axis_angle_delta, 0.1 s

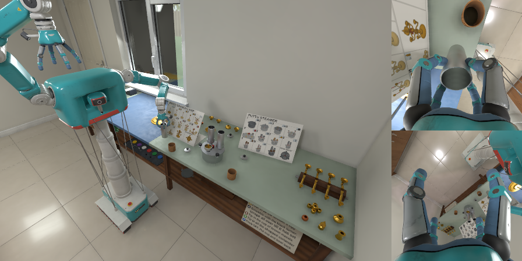R 357 -210 789, 0 0 -100, 0 100 0, 126, tips 0 -73 123, 72 0 123, 0 72 123, -72 0 123. L 303 353 182, 1 0 -100, 81 -58 1, 44, tips 0 29 122, 30 0 122, 0 -29 122, -28 0 122. Base. Camera 1285 -493 970, -51 66 -55, 80 61 0

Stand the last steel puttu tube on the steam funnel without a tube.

right position: 0.7 0.0 -0.2; rotation: 0.01 1.00 -0.05 0.3; thumb: 0.0 0.0 0.0; index: 0.0 0.0 0.0; middle: 0.0 0.0 0.0; ring: 0.0 0.0 0.0
left position: 0.5 -0.1 -0.1; rotation: 0.03 1.00 -0.06 0.2; gripper: 2.9; thumb: 0.0 -2.7 -1.4; index: -3.7 0.0 -2.2; middle: 0.0 3.6 -2.1; ring: 3.6 0.0 -2.1
base: 3.7 0.0 0.0
